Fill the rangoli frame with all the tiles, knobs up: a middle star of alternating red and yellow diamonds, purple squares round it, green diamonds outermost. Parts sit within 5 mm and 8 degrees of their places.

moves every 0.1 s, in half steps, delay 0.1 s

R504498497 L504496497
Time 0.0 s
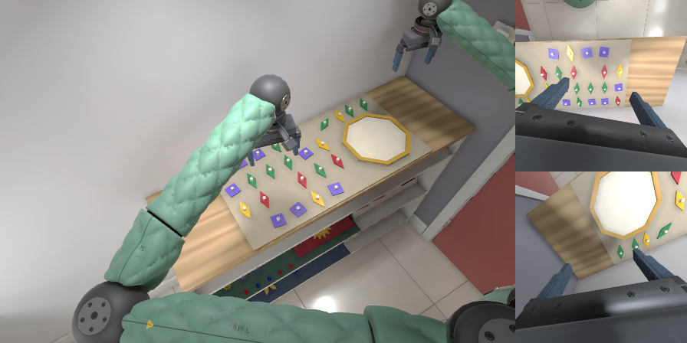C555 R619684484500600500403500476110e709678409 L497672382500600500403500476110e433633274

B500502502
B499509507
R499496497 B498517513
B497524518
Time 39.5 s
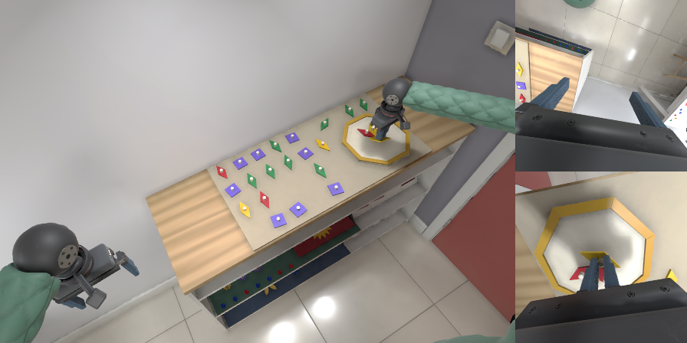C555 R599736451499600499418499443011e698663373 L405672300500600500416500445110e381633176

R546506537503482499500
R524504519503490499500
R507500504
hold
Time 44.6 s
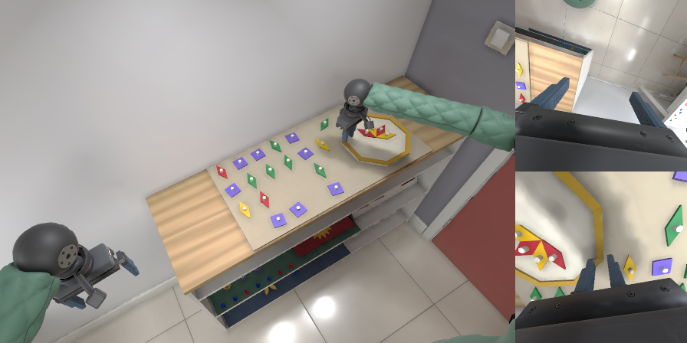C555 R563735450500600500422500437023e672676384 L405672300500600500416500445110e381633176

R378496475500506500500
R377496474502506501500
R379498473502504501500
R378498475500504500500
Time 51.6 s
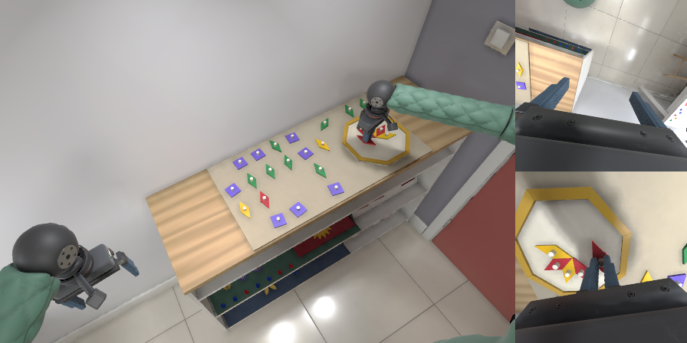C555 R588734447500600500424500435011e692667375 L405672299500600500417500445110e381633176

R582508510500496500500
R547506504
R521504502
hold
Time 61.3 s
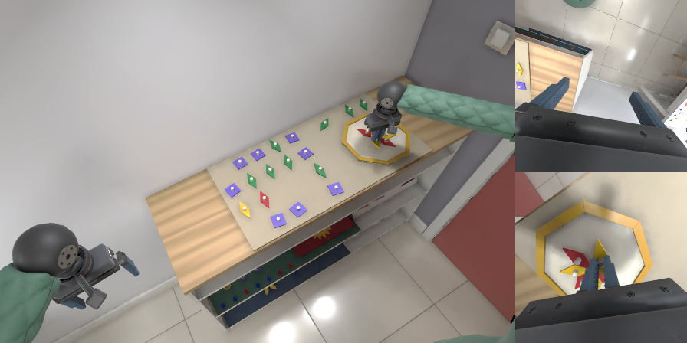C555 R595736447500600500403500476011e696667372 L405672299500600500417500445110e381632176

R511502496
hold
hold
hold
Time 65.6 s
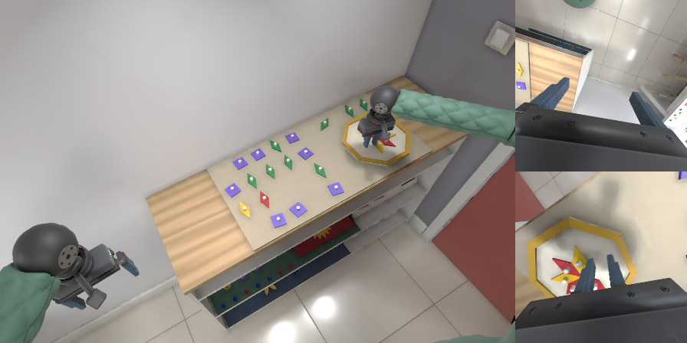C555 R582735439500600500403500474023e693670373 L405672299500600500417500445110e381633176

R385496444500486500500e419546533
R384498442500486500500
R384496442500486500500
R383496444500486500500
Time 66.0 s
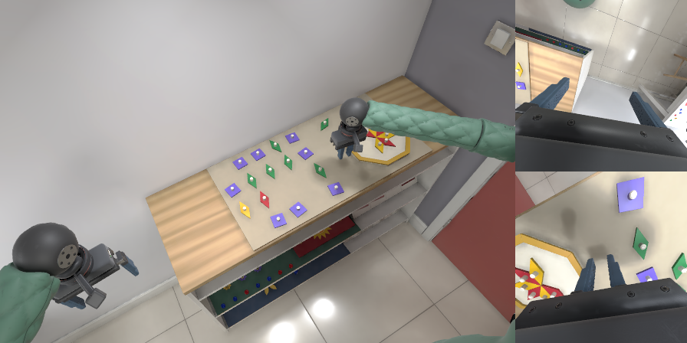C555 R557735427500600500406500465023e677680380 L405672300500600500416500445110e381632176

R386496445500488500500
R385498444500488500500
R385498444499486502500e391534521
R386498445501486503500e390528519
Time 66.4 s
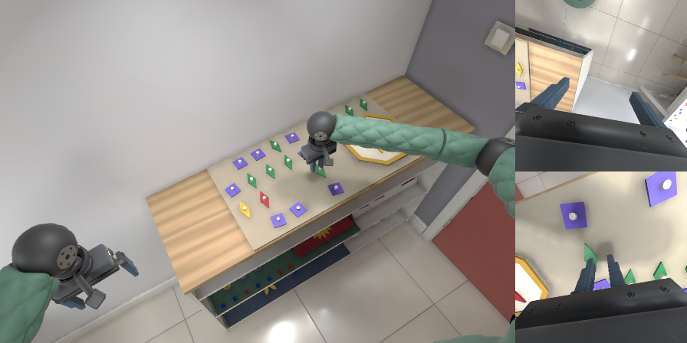C555 R531735415500600500410500456023e656690384 L405672299500600500416500445110e381632176

R385498444502486501500e384528513
R390502447500488500500e384526509
R387510444499488502500e380526503
R395518450500488500500
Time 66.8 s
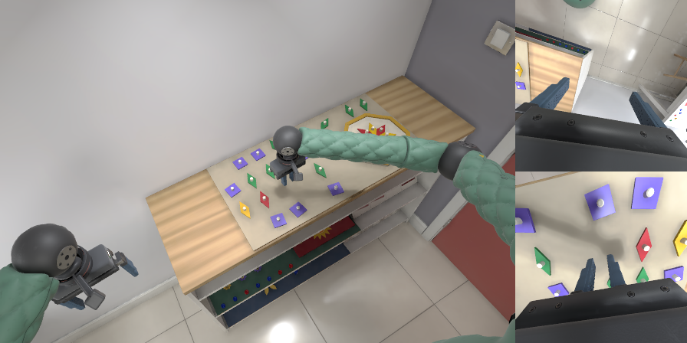C555 R505736403500600500415500447023e632695387 L405672299500600500416500445110e381632176

R409520454500488500500
R437518469501492503500
R466514483501496503500
R490508493
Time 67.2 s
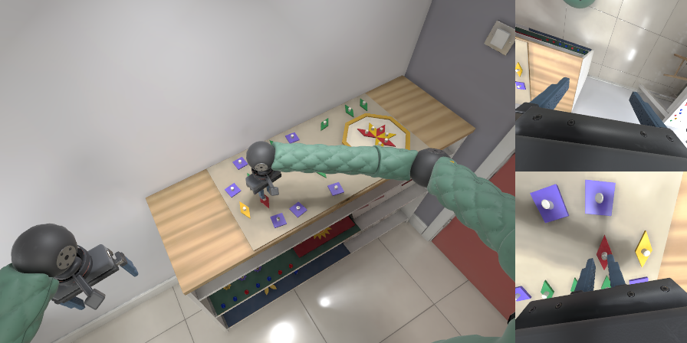C555 R486741394500600500420500440023e612700386 L405672299500600500416500445110e381632176

hold
R503498499
hold
hold
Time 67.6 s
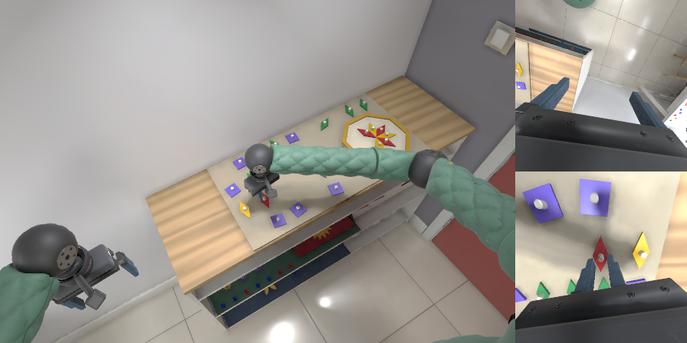C555 R486741394500600500420500440023e612700385 L405672299500600500417500445110e381632176

hold
hold
R506498501
hold
hold
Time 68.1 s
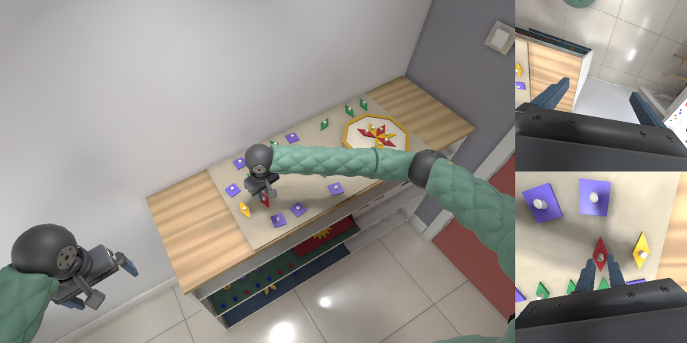C555 R486741394500600500420500440023e612700385 L405672299500600500417500445110e381632176

hold
R502508501500498500500
R502516501
R503516499
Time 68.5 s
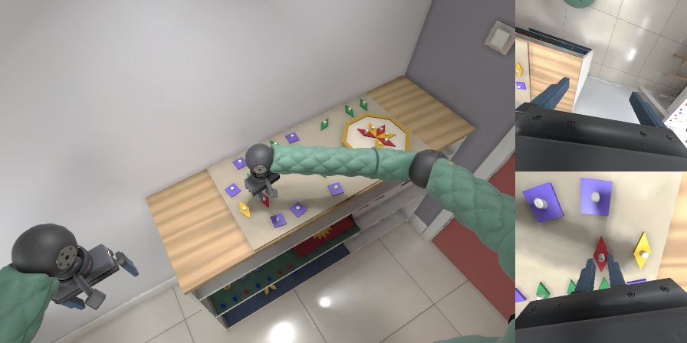C555 R486742394500600500420500440023e612701385 L405672299500600500416500445110e381632176

R503512499
R503508499
hold
R503500499
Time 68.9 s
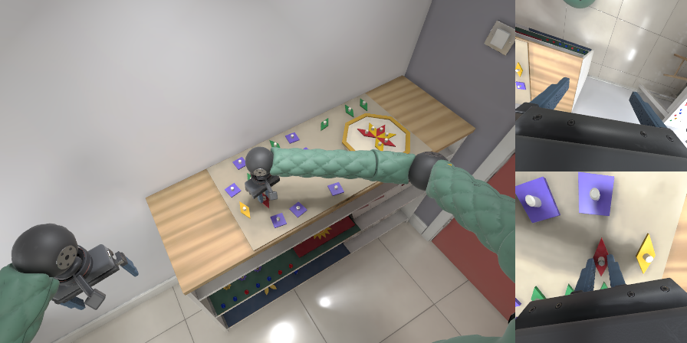C555 R486746394500600500420500440023e612702385 L405672299500600500416500445110e381632176

hold
hold
hold
R503496499500500500477
hold
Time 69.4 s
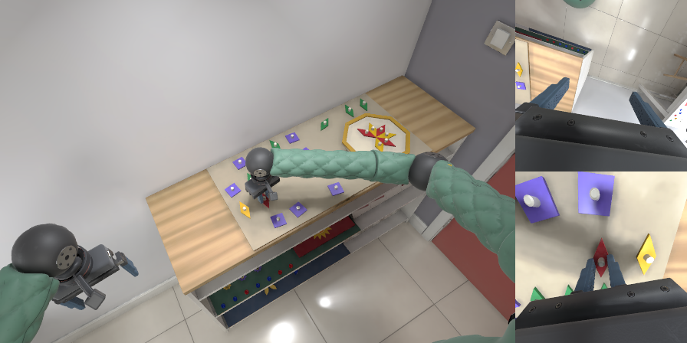C555 R486746394500600500420500440023e612702384 L405672299500600500416500445110e381632176

hold
hold
hold
hold
R503486499
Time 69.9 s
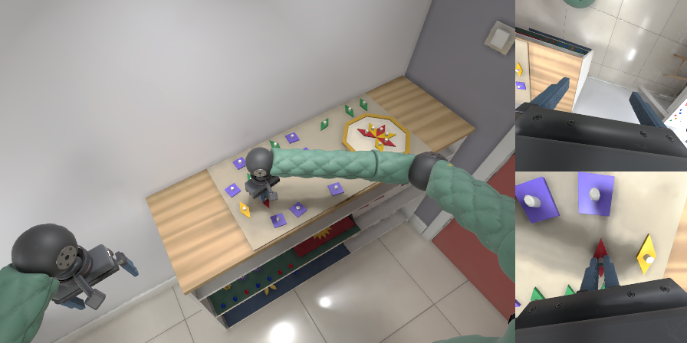C555 R486746394500600500420500440011e612702385 L405672299500600500416500445110e381632176

R503468499
R507456504500502500500
R515452505500504500500
R535460515500510500500e517482511
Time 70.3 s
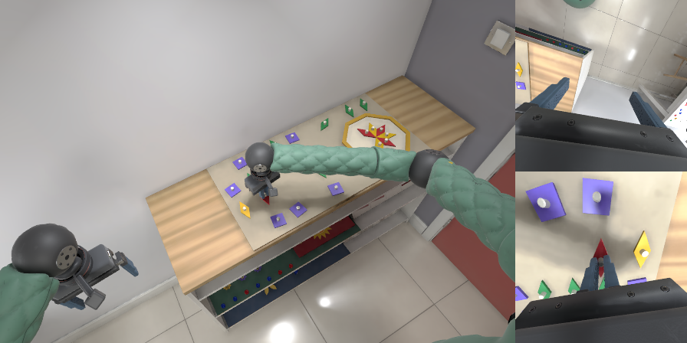C555 R487739395500600500420500441011e612700386 L405672299500600500416500445110e381632176

R563472530500518500500e545484509
R589482545500526500500
R604492552500530500500
R609498555500530500500
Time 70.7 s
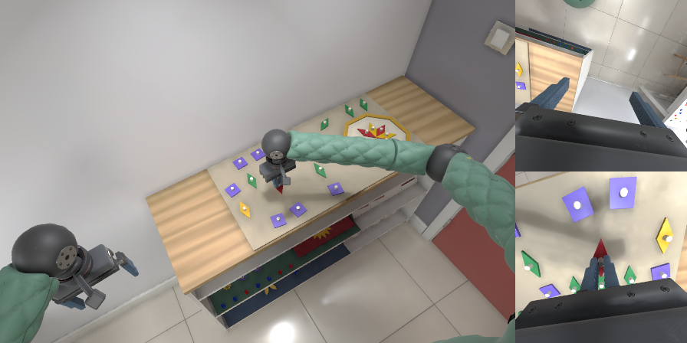C555 R505734404500600500410500457011e630697387 L405672299500600500416500445110e381632176

R609498555500532500500
R611498556500532500500e583482490
R610498557500532500500e583478490
R609498555498532499500e576480487
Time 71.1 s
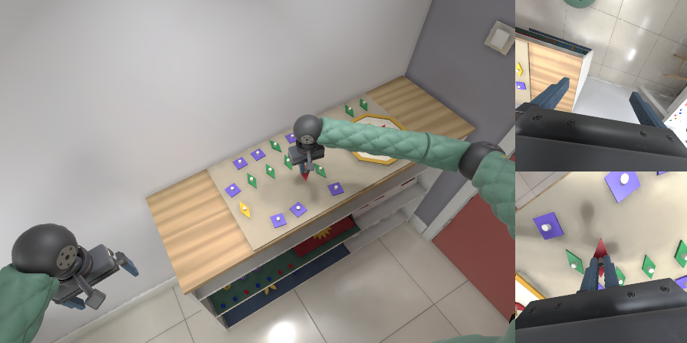C555 R526734415500600500403500477011e646694385 L405672299500600500417500445110e381632176

R611498556500532500500e575480484
R609498555500532500500e571476484
R611500556500532500500
R611498556500532500500
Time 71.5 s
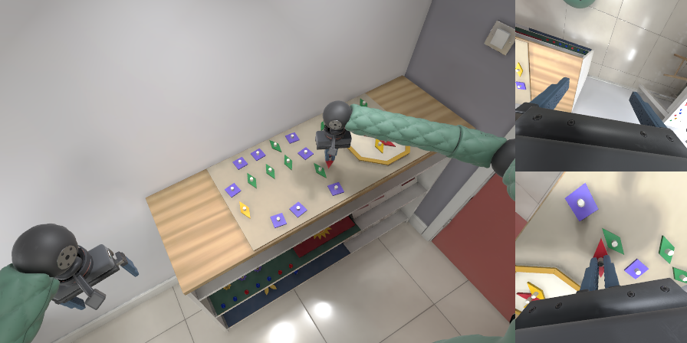C555 R550734428500600500400500501011e665688381 L405672299500600500417500445110e381632176

R609500555500532500500
R613502556501532498500
R609504555500532500500
R600506550500530500500
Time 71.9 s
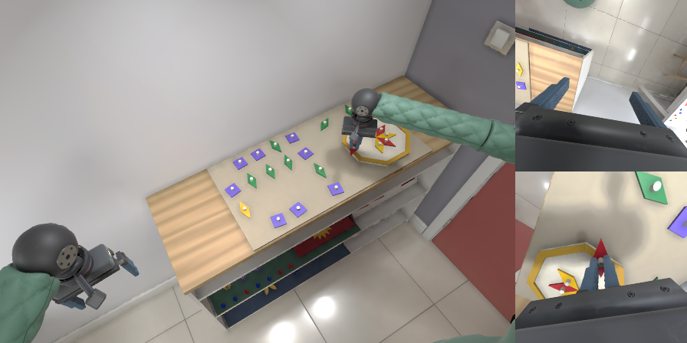C555 R574735440500600500403500526011e681682376 L405672299500600500417500445110e381632176

R583510539502524501500e530480488
R558508527503516499500e516486495
R531506513501508498500
R510502503500504500500
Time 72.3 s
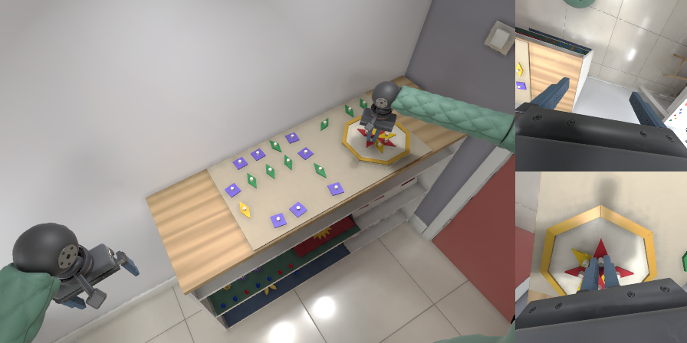C555 R590737449500600500409500541011e691676372 L405672299500600500417500445110e381632176

R501498498
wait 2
R501496498
hold
R499496497
R497496496
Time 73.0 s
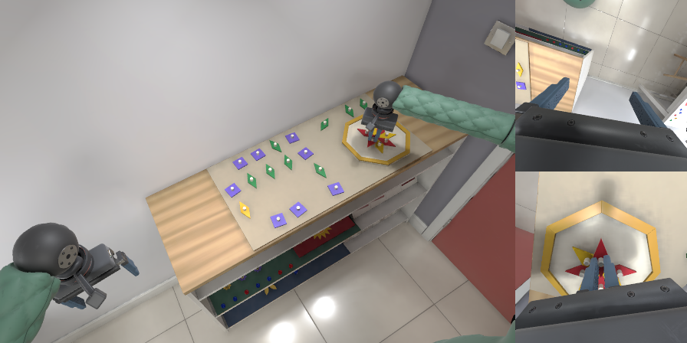C555 R590738449500600500409500542011e691676372 L405672300500600500416500445110e381632176

hold
hold
hold
R501506498
R499514497
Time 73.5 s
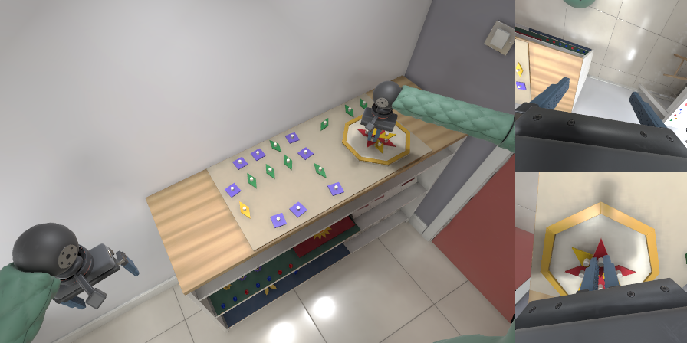C555 R590738449500600500409500542011e691676372 L405672300500600500416500445110e381632176

R499516497
R501514498
R501512498
R503508499
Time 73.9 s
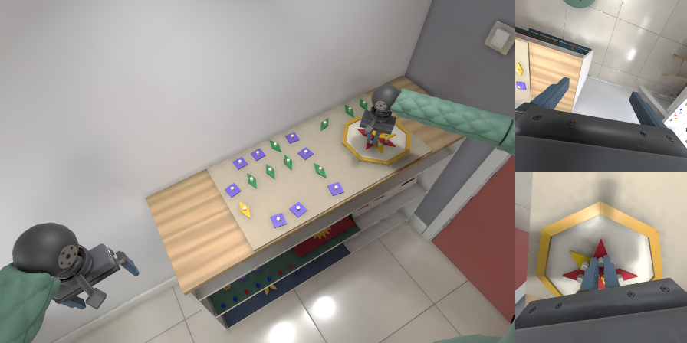C555 R590741449500600500409500542011e691677372 L405672300500600500417500445110e381632176

R503504499
R505500498
hold
R503500499
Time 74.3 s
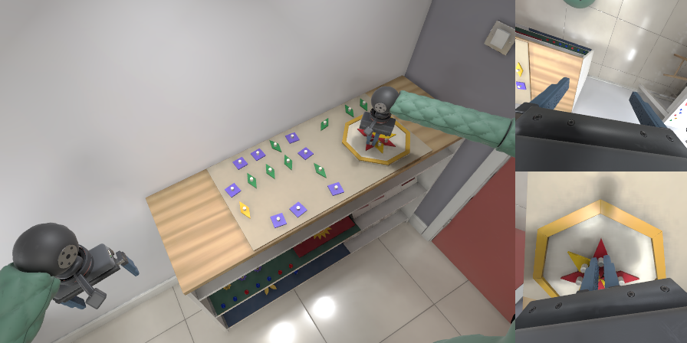C555 R590743449500600500409500542011e691678372 L405672300500600500416500445110e381632176

hold
R503502499
hold
hold
R501498498
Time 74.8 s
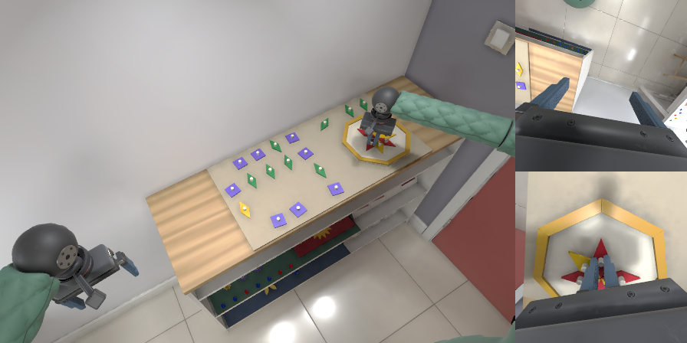C555 R590743449500600500409500542011e691678372 L405672299500600500417500445110e381632176

hold
hold
hold
R501496498
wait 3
R501496498500500500512
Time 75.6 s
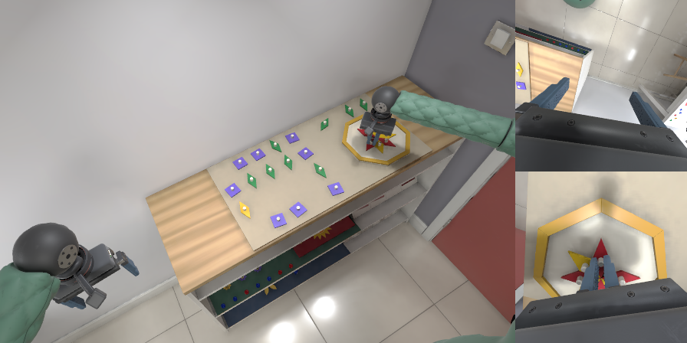C555 R590743449500600500409500542011e691678372 L405672300500600500416500445110e381632176

hold
hold
hold
R501494498
R501484498
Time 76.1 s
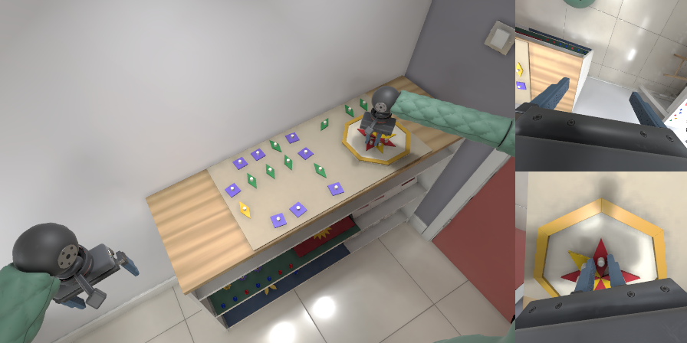C555 R590743449500600500409500542023e691678372 L405672300500600500416500445110e381632176

R499472497
R492466494
R479466485
R448472470
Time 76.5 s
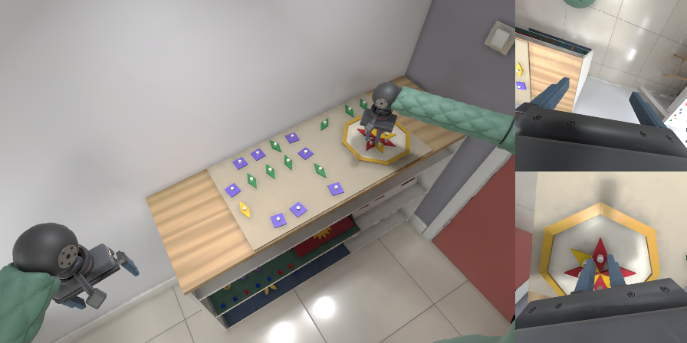C555 R589738448500600500409500542023e691676372 L405672300500600500417500445110e381632176

R420482458
R401492448
R389496440
R387496439500498500500e418544526
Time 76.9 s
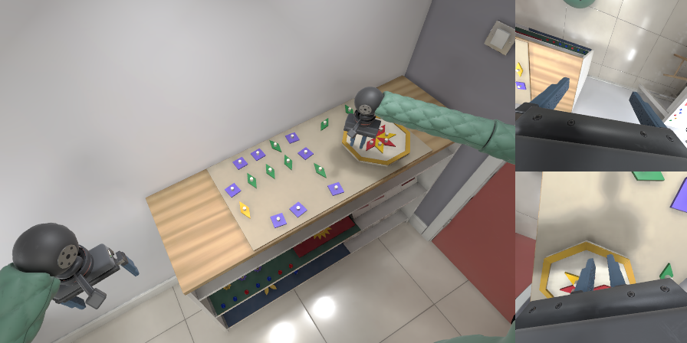C555 R571735439500600500409500542023e682682375 L405672300500600500417500445110e381632176

R386496436
R388496437
R388498437
R387496439
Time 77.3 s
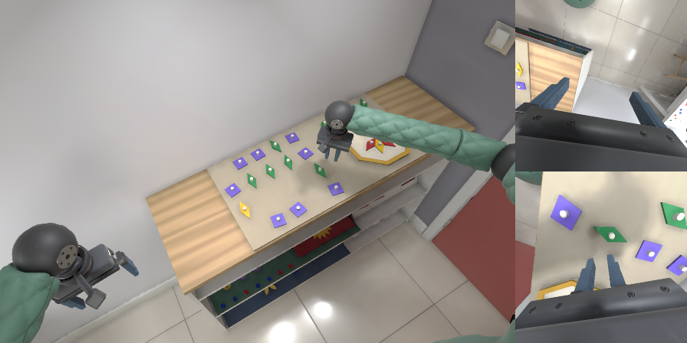C555 R545735425500600500409500541023e666691380 L405672299500600500416500445110e381632176

R386496438e394536516
R386498438500498500500e390532514
R388496442e388530509
R387498439e386530503
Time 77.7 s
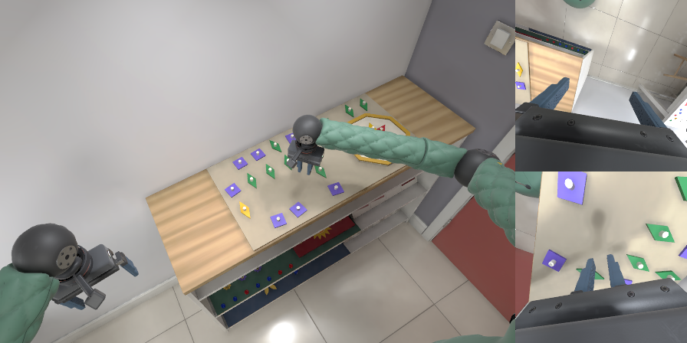C555 R520735412500600500409500540023e644699383 L405672299500600500416500445110e381632176

R387498439e384526500
R388500437e384520500
R391500441e394490512
R389506440501498503500e389488507
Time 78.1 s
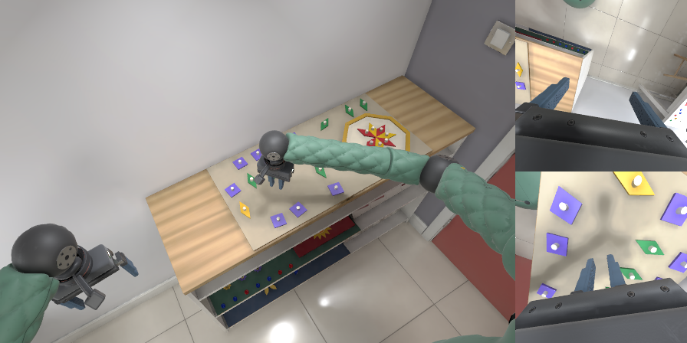C555 R494735398500600500409501540023e621704383 L405672299500600500416500445110e381632176

R396514444e390504492
R410520448e402514482
R428518460
R460516478
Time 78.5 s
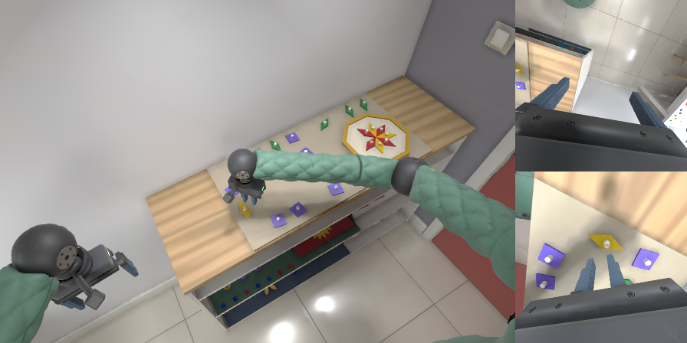C555 R472739386500600500408500540023e599704382 L405672299500600500416500445110e381632176

R487510491
hold
hold
R503498499
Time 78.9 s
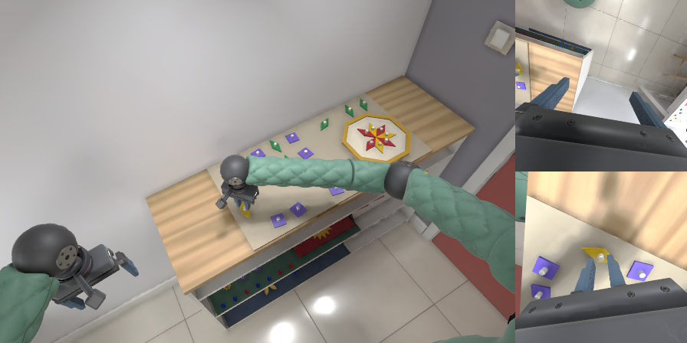C555 R469741384500600500408500540023e594705380 L405672299500600500416500445110e381632176

hold
hold
hold
R504498500
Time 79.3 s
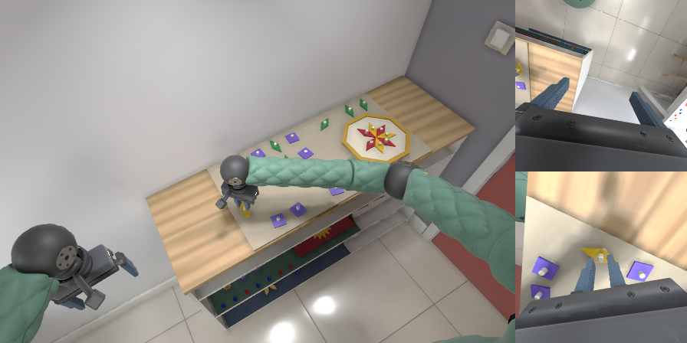C555 R468741384500600500408500540023e594706380 L405672299500600500417500445110e381632176

hold
hold
hold
R503498499
R503506499
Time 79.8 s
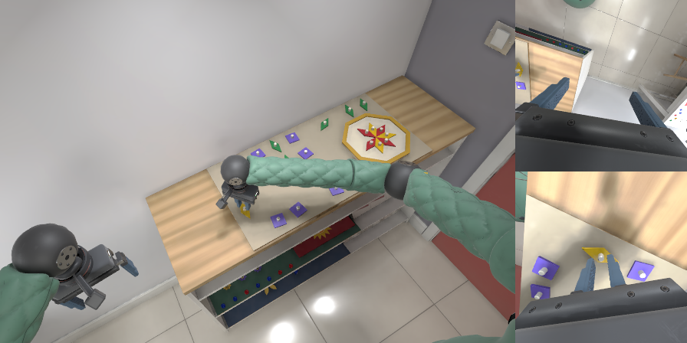C555 R469741384499600500408499540023e594706380 L405672299500600500416500445110e381632176

R503514499499500497500
R503516499
R503512499
R504508500
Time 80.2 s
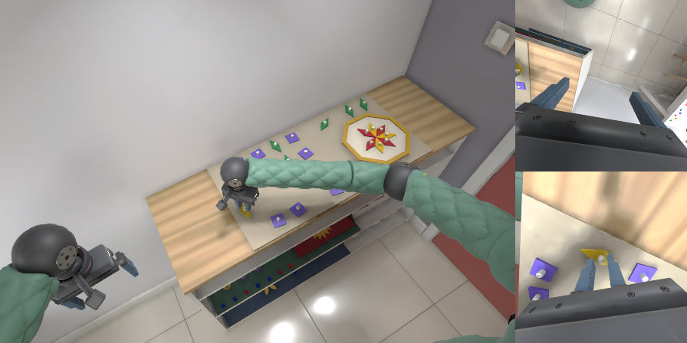C555 R469745384501600500408501540023e594707379 L405672299500600500416500445110e381632176

R503502499
hold
R503498499
hold
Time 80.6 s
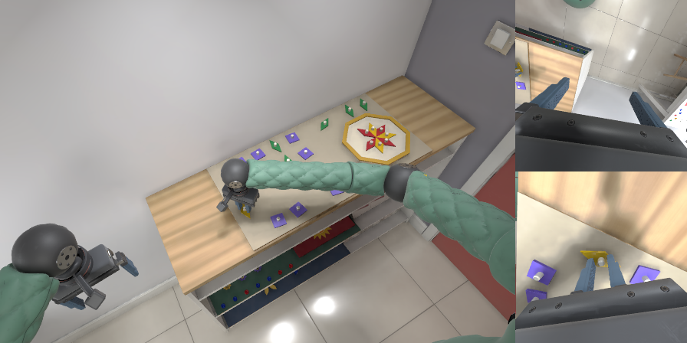C555 R469746384501600500408501540023e594707379 L405672299500600500416500445110e381632176

hold
R503496499499500502477
hold
hold
hold
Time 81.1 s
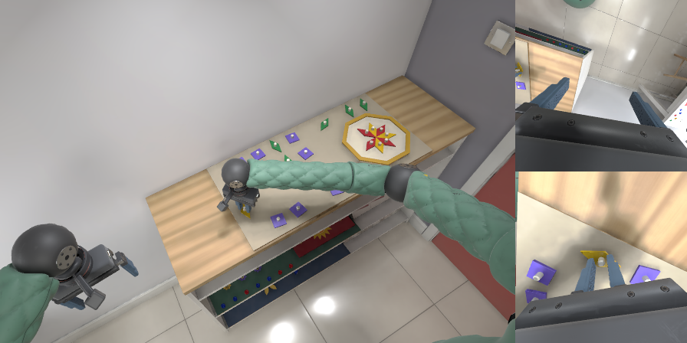C555 R469746384500600499408500540012e595707379 L405672299500600500417500445110e381632176

hold
hold
R503494499
R503478499
R504458500
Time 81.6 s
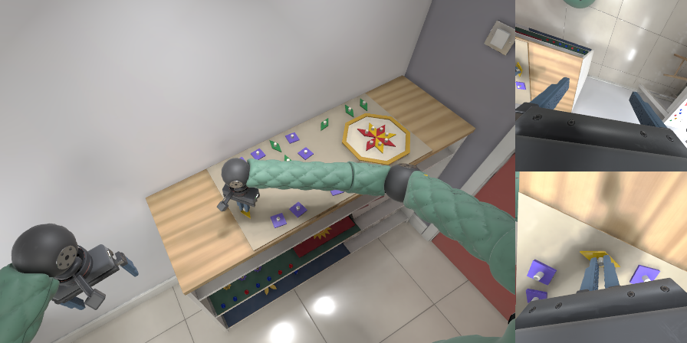C555 R469745384500600499408501540011e594707379 L405672299500600500416500445110e381632176

R509452504500496500500
R521456511500494500500e503476517
R551466528500488500500
R578476546500480500500
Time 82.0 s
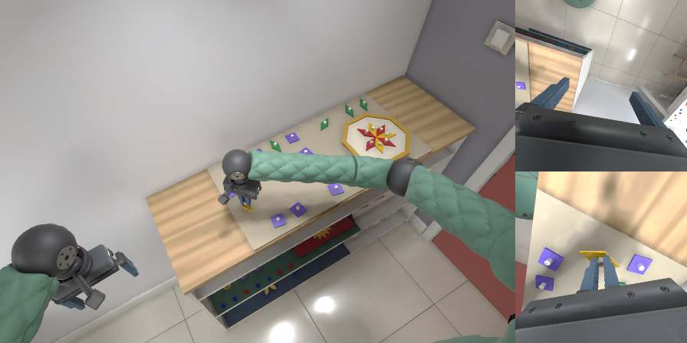C555 R472736386500600500407500536011e596703382 L405672299500600500416500445110e381632176

R599486556500472500500
R609494564500470500500
R613498565500470500500e596468519
R607498563500470500500e591466514
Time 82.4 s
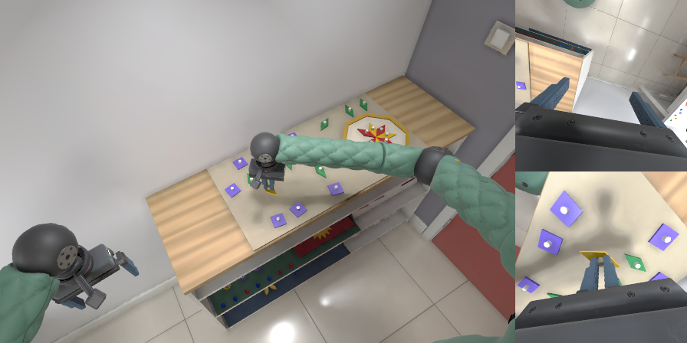C555 R494734400500600500401500516011e616698387 L405672299500600500416500445110e381632176

R610498566498470499500e591466510
R611498565498470499500
R613498565500470500500
R611498565500470500500
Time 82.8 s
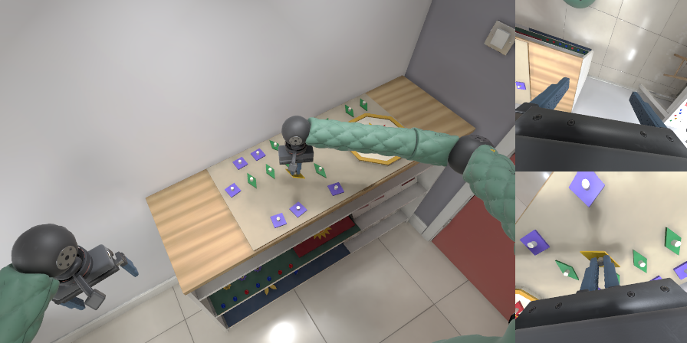C555 R521734416500600500401500490011e644689389 L405672299500600500417500445110e381632176

R613498565500470500500
R613498565500468500500e578460492
R611498565500470500500e569458492
R610498566500470500500
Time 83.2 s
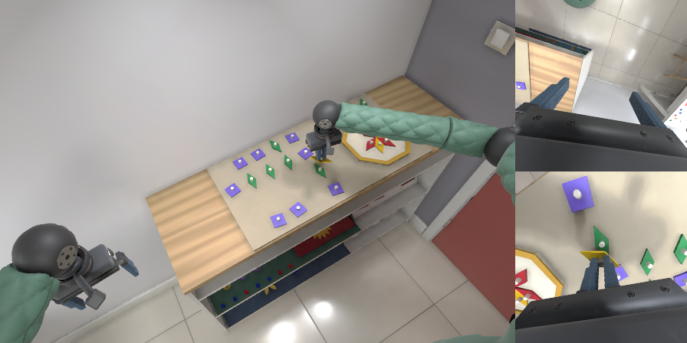C555 R545734431500600500406500466011e664679386 L405672299500600500417500445110e381632176

R613500565500470500500
R613500565500470500500
R611502565502470501500
R606506560502470501500
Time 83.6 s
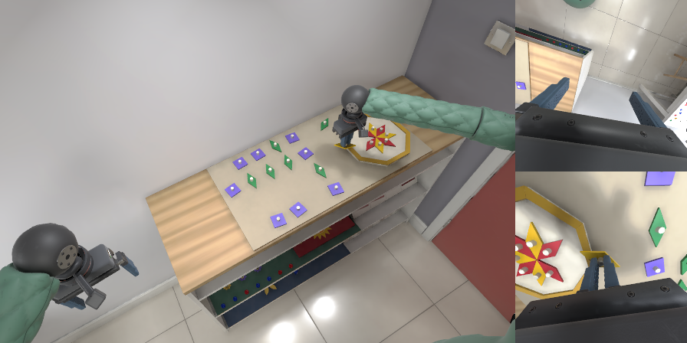C555 R566734444500600499415499448011e676673383 L405672299500600500417500445110e381632176

R594508554501474498500
R572508543501480498500e515484496
R544506524500488500500
R518502509500496500500
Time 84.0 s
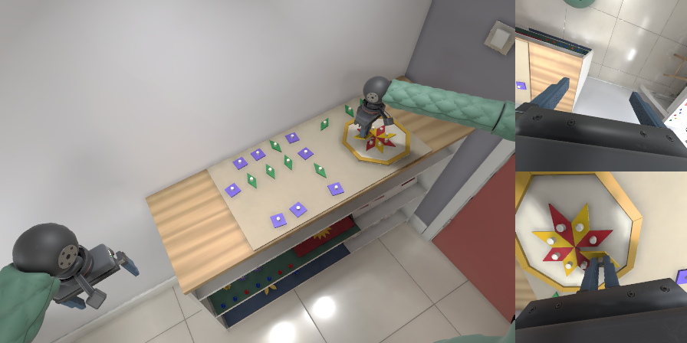C555 R585737455500600500425500434011e685667380 L405672300500600500417500445110e381632176

hold
hold
hold
R501496498502498501500
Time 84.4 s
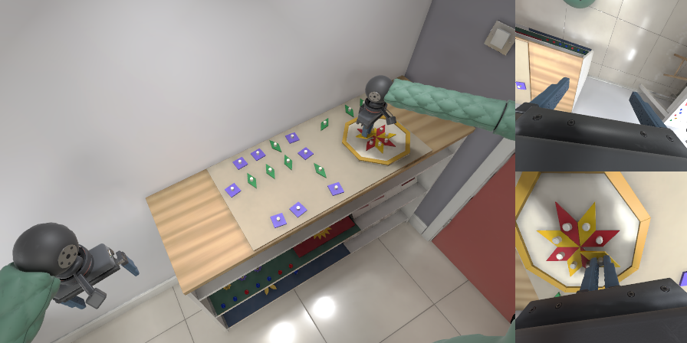C555 R586738456500600500426500433011e686667380 L405672300500600500416500445110e381632176

hold
R501496498500500500500
R499498497
R499506497
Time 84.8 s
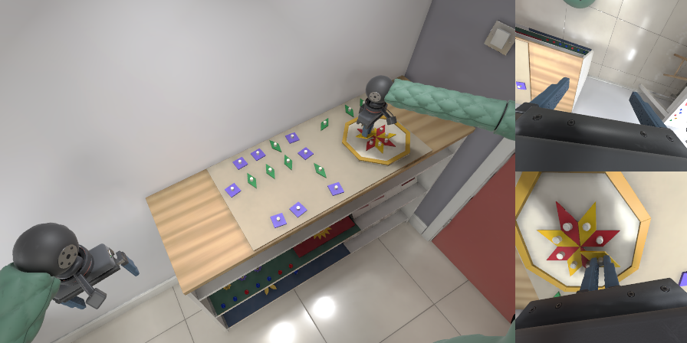C555 R586737456500600500426500432011e686667379 L405672300500600500416500445110e381632176

R499514497
R499514497
R501514498
R501512498
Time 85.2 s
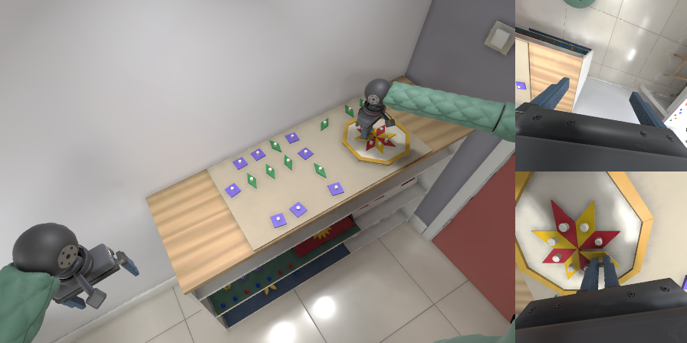C555 R585741456500600500426500432011e685668379 L405672300500600500416500445110e381632176

R502508496
R504504497
R505500498
R505500498
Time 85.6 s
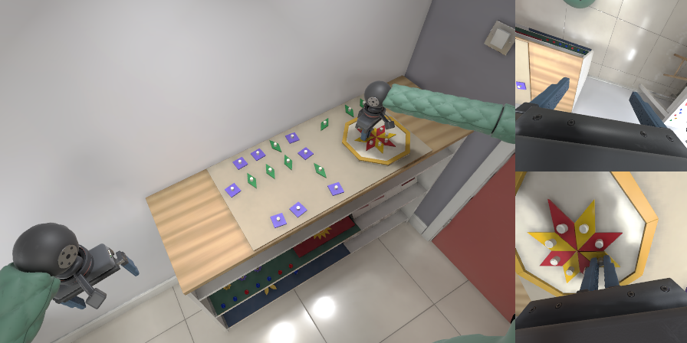C555 R586743456500600500426500432011e685669379 L405672300500600500416500445110e381632176

R505498498
R504500497
hold
R501502498
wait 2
